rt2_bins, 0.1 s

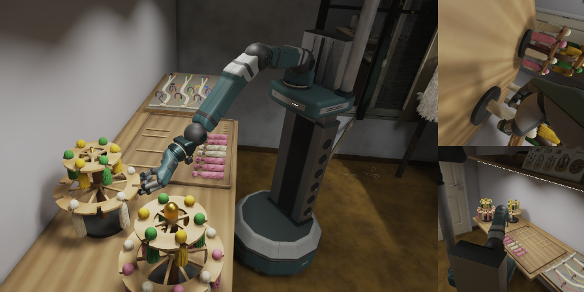R 869 199 90, 82 -38 -42, 37 92 -11, 21, tips 15 22 125, 15 71 125, 6 44 74. Base. Camera 1049 901 658, -47 -72 -51, -85 52 6

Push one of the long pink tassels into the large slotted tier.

0 118 127 128 133 133 125 202 128 128 128 128 128 128 128 128 128 128 128 128
